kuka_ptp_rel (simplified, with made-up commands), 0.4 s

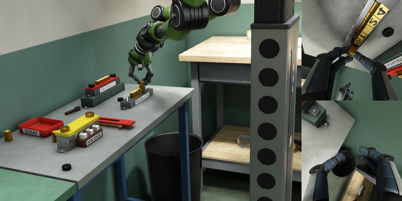R joints 16 1 86 26 -88 25, 542 -297 111, 56 -9 -82, 50 -75 43, 37, tips 0 -28 145, 12 27 147, -12 26 146. L joints -44 2 78 -36 -53 -91, 447 -88 74, 10 -31 -94, 92 38 -3, 4, tips 0 12 145, 12 -14 147, -12 -3 145. Torso joints 833. Base. Camera -350 1433 519, 43 -85 -30, -90 -43 -6

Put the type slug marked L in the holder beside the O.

R: GRIP(37.0)
L: PTP_REL {A1 0.49, A2 0.37, A3 -0.84, A4 0.39, A5 -0.49, A6 0.51}
L: GRIP(0.0)
